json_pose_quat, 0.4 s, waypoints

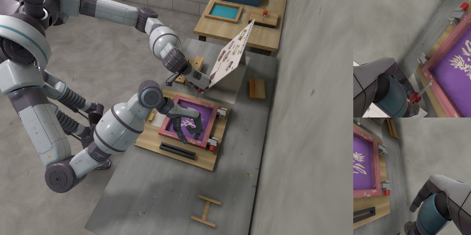R 727 -423 208, 19 -52 -83, 95 32 1, 13, tips 21 34 153, 23 81 155, 9 54 93. L 794 -78 114, 14 39 -91, -94 35 0, 6, tips 21 -39 153, 24 -74 155, 9 -56 78. Base. Camera 672 -872 997, 0 57 -82, 100 0 0
{"right": {"position": [0.727, -0.423, 0.208], "rotation": [0.239, 0.557, 0.778, -0.164], "gripper": 0.013, "thumb": [0.021, 0.034, 0.153], "index": [0.023, 0.081, 0.155], "middle": [0.009, 0.054, 0.093]}, "left": {"position": [0.794, -0.078, 0.114], "rotation": [0.174, -0.558, 0.802, 0.123], "gripper": 0.006, "thumb": [0.021, -0.039, 0.153], "index": [0.024, -0.074, 0.155], "middle": [0.009, -0.056, 0.078]}, "base": [0.000, 0.000, 0.000]}

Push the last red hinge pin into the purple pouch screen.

{"right": {"position": [0.727, -0.423, 0.207], "gripper": 0.014, "middle": [0.009, 0.055, 0.092]}, "left": {"position": [0.898, -0.090, 0.104], "rotation": [0.178, -0.551, 0.806, 0.119], "gripper": 0.000, "thumb": [0.024, -0.058, 0.147], "index": [0.027, -0.056, 0.148], "middle": [0.009, -0.056, 0.079]}}
